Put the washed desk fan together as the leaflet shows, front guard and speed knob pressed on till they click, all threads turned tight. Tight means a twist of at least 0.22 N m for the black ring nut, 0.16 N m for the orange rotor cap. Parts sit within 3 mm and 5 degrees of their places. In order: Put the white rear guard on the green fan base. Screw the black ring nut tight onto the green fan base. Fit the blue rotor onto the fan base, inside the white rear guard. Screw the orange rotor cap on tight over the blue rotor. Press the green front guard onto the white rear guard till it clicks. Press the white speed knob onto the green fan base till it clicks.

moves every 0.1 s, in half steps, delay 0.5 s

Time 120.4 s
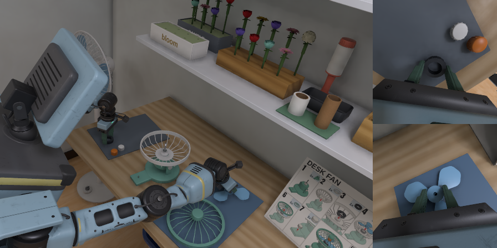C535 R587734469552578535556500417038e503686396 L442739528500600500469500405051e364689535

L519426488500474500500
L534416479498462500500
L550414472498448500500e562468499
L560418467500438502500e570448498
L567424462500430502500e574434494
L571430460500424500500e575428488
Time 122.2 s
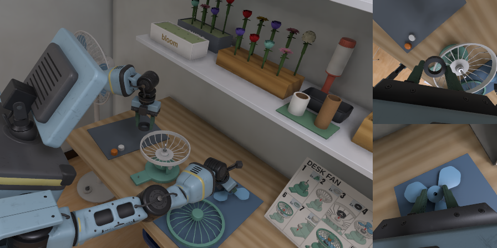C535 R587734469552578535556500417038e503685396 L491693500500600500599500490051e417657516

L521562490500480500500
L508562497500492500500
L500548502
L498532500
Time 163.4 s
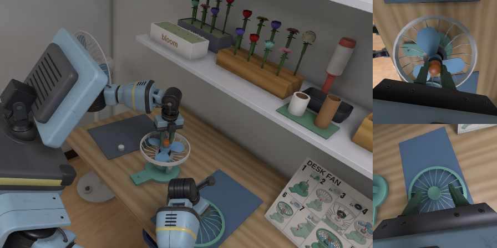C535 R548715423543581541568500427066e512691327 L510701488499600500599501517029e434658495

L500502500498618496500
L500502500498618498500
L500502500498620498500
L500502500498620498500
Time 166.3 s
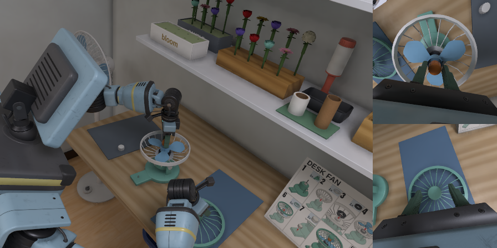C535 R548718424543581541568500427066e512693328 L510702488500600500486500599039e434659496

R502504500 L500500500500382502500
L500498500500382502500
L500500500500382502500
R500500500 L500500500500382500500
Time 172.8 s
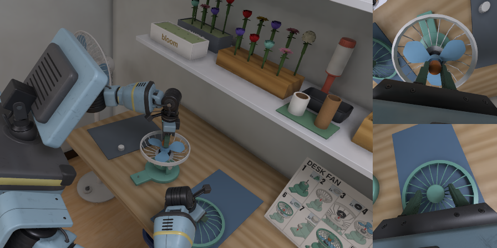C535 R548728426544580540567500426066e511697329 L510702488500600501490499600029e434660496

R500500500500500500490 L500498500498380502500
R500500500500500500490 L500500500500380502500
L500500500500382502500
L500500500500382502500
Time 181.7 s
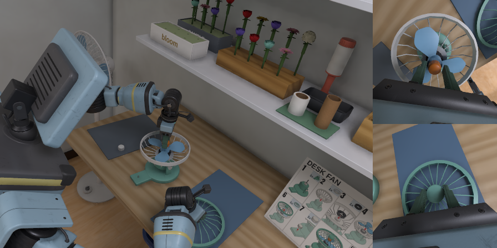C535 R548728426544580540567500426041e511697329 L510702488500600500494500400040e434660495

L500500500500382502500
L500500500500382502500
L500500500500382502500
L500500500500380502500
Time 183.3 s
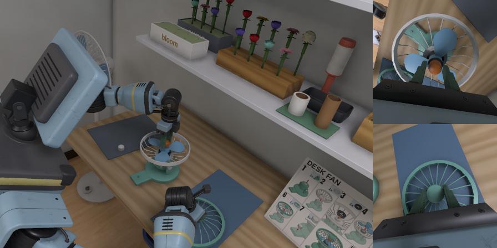C535 R548728426544580540567500426041e511697329 L511702488500600500547500588040e434660496

L498504500500590500500
L498504500500612498500
L500504500500618498500
L500504500500620498500
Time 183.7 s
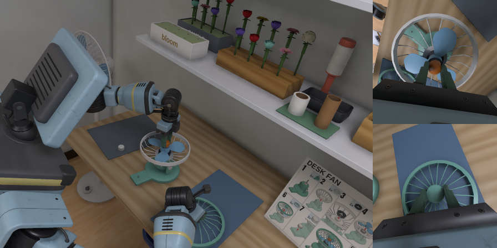C535 R548728426544580540567500426041e511697329 L511702488500600500550500587029e434660496

L500504500500620498500
L500504500500620496500
L500504500500620496500
L500504500500620496500
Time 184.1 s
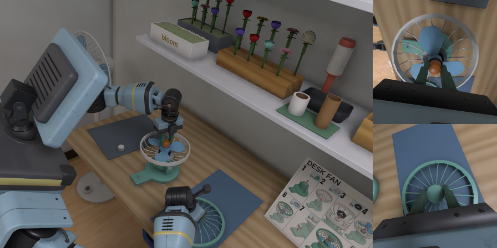C535 R548728426544580540567500426041e511697329 L510702488500600500595500530029e434660495

L500502500500620496500
L500502500500620496500
L500502500498620496500
L500502500498620496500
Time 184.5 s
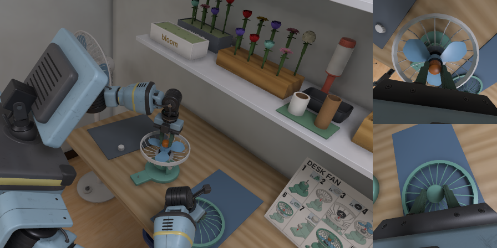C535 R548728426544580540567500426041e511697329 L510702488499600501584501446029e434660495

L500502500498620498500
L500502498498618498500
L500502498498618498500
L500502498498620498500
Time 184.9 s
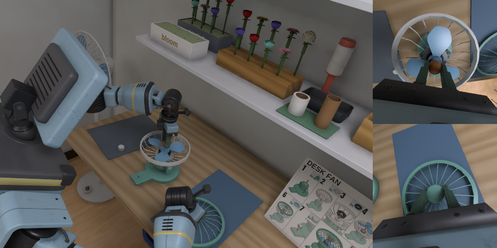C535 R548728426544580540567500426041e511697329 L510702488500600501512501401029e434660496

L500502498498620498500
L500502498498620498500
L500502498500620498500
L500502498500618496500
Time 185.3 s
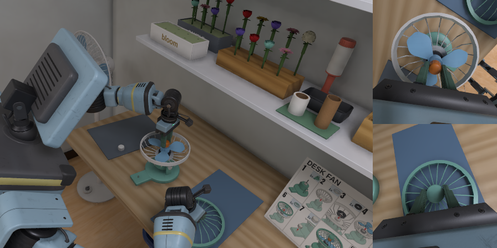C535 R548728426544580540567500426041e511697329 L510702488500600501431501427029e434660496

L500502498500618496500
L500502498500620496500
L500502498498620498500
L500502498498620498500
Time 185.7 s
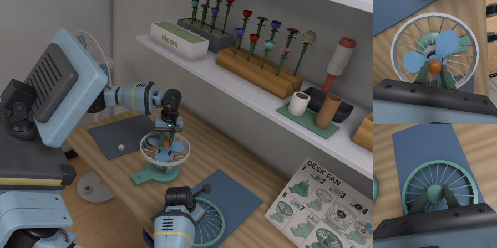C535 R548728426544580540567500426041e511697329 L510702488500600501400500507029e434660496

L500502498498612496500
L500502498498570498500
L498502498498526498500
hold
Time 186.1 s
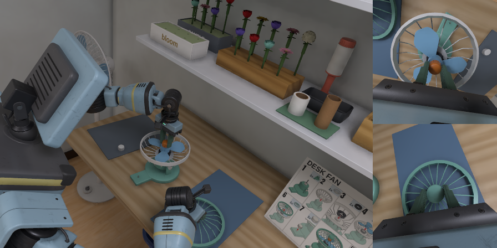C535 R548728426544580540567500426041e511697329 L511702488500600501441499581029e434660495

hold
L500500500500500500500
hold
hold
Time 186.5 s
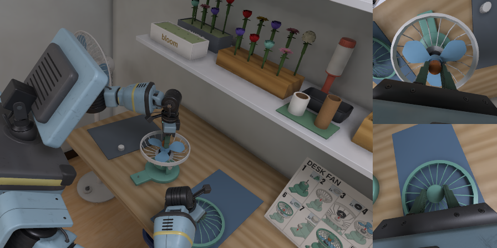C535 R548728426544580540567500426041e511697329 L511703488500600501491499600029e434660496

hold
L498500500498496500511
L498502498498486500500
L498500498498450500500
L500498500498410500500
L502498502498390502500
L500498500498388502500
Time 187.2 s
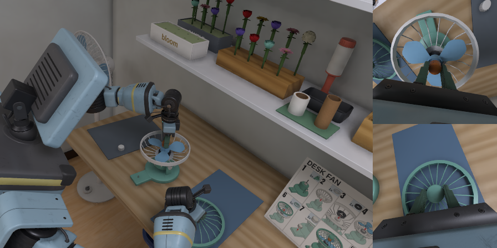C535 R548728426544580540567500426041e511697329 L511703488500600501491499600029e434660496

L500500498500388502500
L500500500500386502500
L500500500500388502500
L500500500500388502500
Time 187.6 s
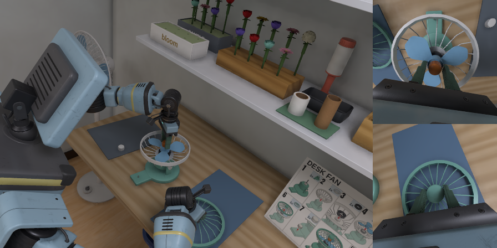C535 R548728426544580540567500426041e511697329 L510702488500600500457500590040e434660496

L500500502500386502500
L500500500500386502500
L500500500500388500500
L500500500500388500500
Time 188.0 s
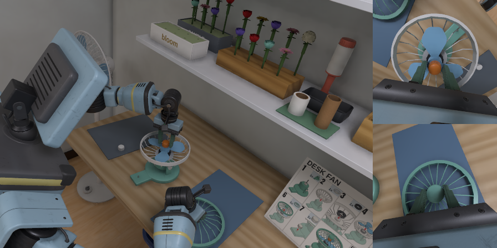C535 R548728426544580540567500426041e511697329 L510702488500600500402500519040e434660496

L500500502498386502500
L500500500498394502500
L500500498500432502500
hold
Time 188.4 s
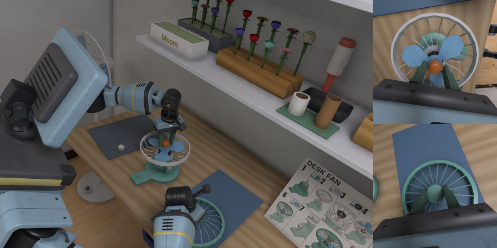C535 R548728426544580540567500426041e511697329 L510702488500600500420501440040e434660496

L500500500500496500500
hold
hold
L500502500500502500460
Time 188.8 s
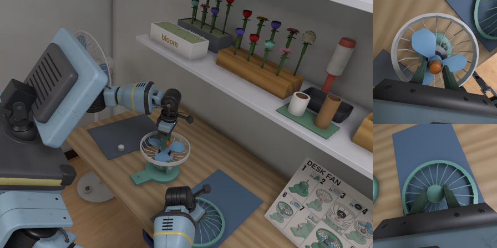C535 R548728426544580540567500426041e511697329 L510702488500600500478500402040e434660496

L500504500
L500504502500502500500
L500502500500510500500
L500504500500546500500
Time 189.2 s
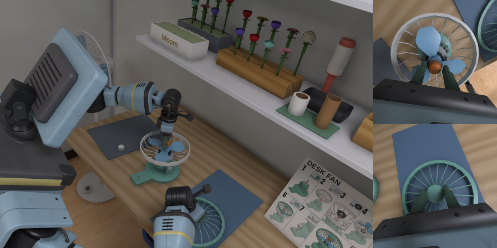C535 R548728426544580540567500426041e511697329 L510702488500600500490500401040e434660496

L500504500500584498500
L500504500500604498500
L500504500502610498500
L500504500502612498500
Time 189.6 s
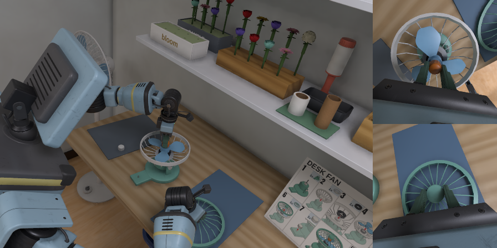C535 R548728426544580540567500426041e511697329 L510702488500600500486500401028e434660496

L500504500500612498500
L500504498500612498500
L500506498500614498500
L500506498500612498500
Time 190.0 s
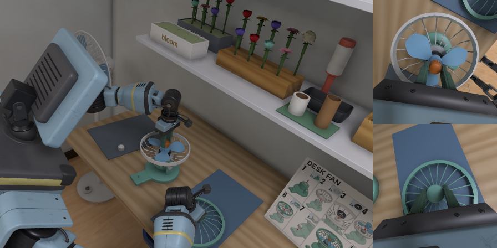C535 R548728426544580540567500426041e511697329 L510702488500600500427500432028e434660496

L500506498500608496500
L500508498500590496500
L498508498500566498500
L498508498500548498500
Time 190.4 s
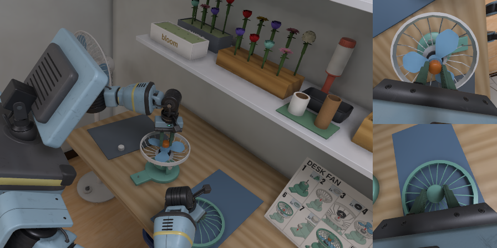C535 R548728426544580540567500426041e511697329 L510703488500600500400500507028e434660496

L498508498498534500500
L498508498498520500500
hold
hold
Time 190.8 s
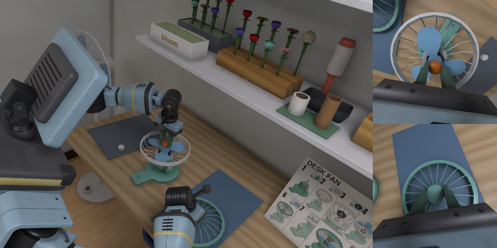C535 R548728426544580540567500426041e511697329 L511703488500600501424499565028e434660496

hold
hold
L500500500500500500500
hold
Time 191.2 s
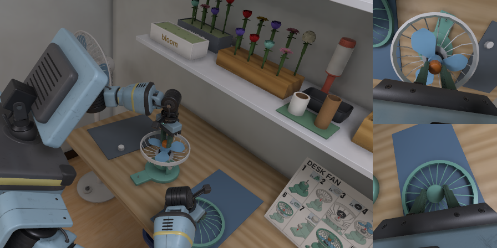C535 R548728426544580540567500426041e511697329 L511703488500600501435499576028e434660496

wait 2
R500474500500498500500 L500500500500500500522
R500446502
R498416504500494500500
R493400509500490500500 L500496500
R487390519500488500500 L498478500500498498500
R480394532498486502500 L494460500500490496500
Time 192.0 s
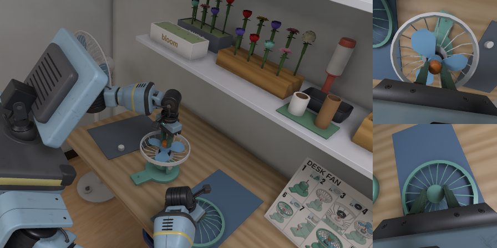C535 R548726426544580540568500427041e511697329 L511703488500600501435499576032e434660496

R471406544498484502500 L475460510500472494500
R466418555500484500500 L454470522501454490500
R459428567500482500500 L438486529501438486500
R454436580500482500500 L434498529501426484500
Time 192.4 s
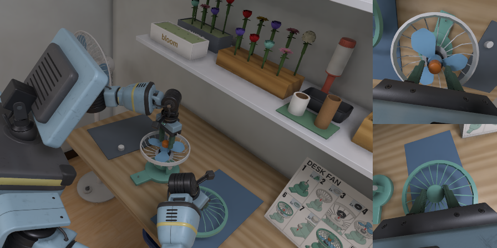C535 R547706428541580543572500431041e514689333 L511701488501600501434500575050e434659496

R451450588500480500500 L436510527499420482500
R447462595502480500500 L442514525494420478500
R446474597502480500500 L446516524492422477500
R444482599502482500500 L448514524490422477500
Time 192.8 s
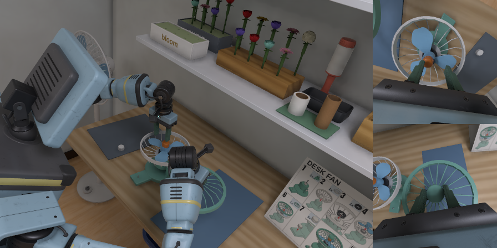C535 R540688439535581547580500440041e517682346 L502694492508600503415506552050e424657509

R446492599502484500500 L452516522486422477500
R446500599502484500500 L454518522484424475500
R448512597502486498500 L456522522482424473500
R449520592502488498500 L454524522480424474500
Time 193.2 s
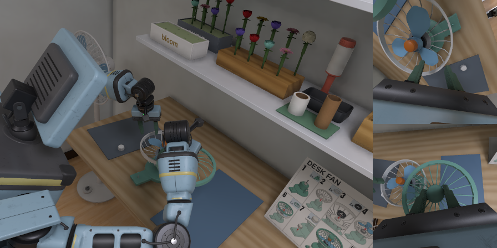C535 R530679456529581551587500451041e518677360 L491696497520598508402520503050e411660521

R460534571502490500500 L454524524478426472500
R476544546502494500500 L456524524475428470500
R490542523 L454530524473428470500
R496532506500498500500 L454536524471430468500
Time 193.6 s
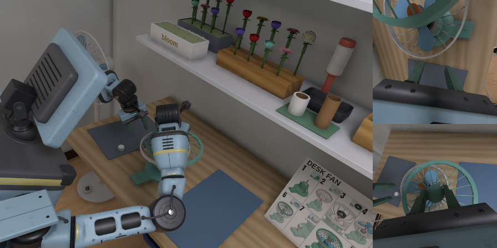C535 R517679480522580555593500464041e512674383 L479701503535593514426536443050e393666531

R498518500 L454542526469434468500
R500506498 L454552528467436469500
L466556525472446472500
L479560518476458476500
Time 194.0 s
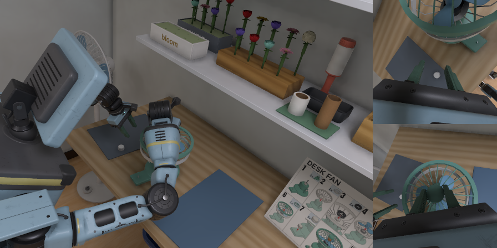C535 R511687491519580557595500468041e508677391 L470706508547587519475533409050e377673536

R500500500 L493552511485472485500e474520496
L500538506491486493500
L504518504
L500508502
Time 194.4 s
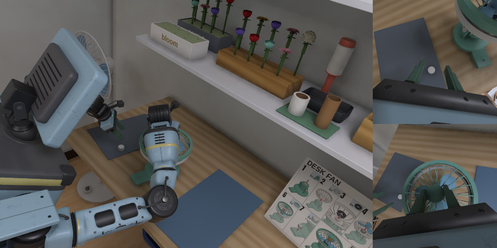C535 R511689491519580557595500469041e508678390 L461716513557579523524511404050e361681536

hold
hold
hold
hold
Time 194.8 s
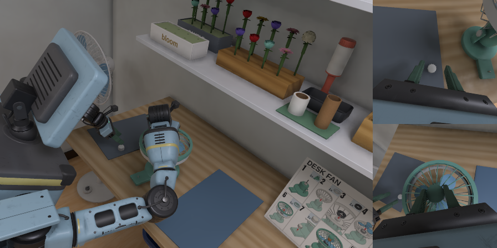C535 R511689491519580557595500469041e508678390 L460725515560577524537500407050e357685536

R498502500498500498500
R496504500
R498508500
R500512500
R500512500
R500510500
R500506500
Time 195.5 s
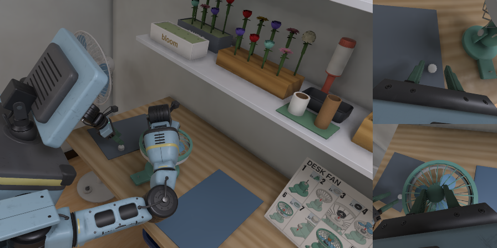C535 R511690491519580556595499469041e508678391 L460725515560577524537500407050e357685536

R500504500
R500504500
R500504500
hold
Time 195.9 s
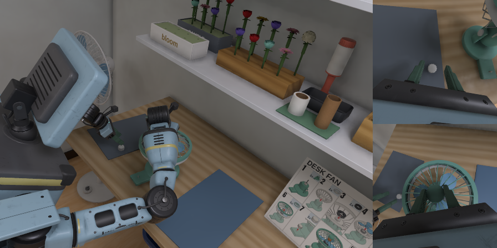C535 R511692491519581556595499469041e508679390 L460725515560577524537500407050e357685536

R498504500
hold
hold
R500500500
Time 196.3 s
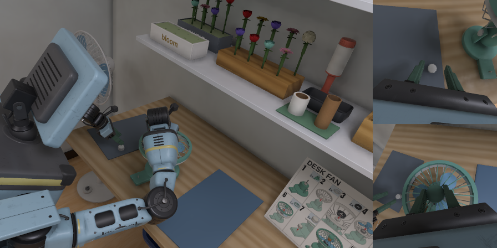C535 R511693491519580556595499469041e508680390 L460725515560577524537500407050e357685536

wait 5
R498506500 L502518502
R498510500 L504536504
R500516502 L506548505500498500500
R500522502 L506548505
R500526502 L506538505
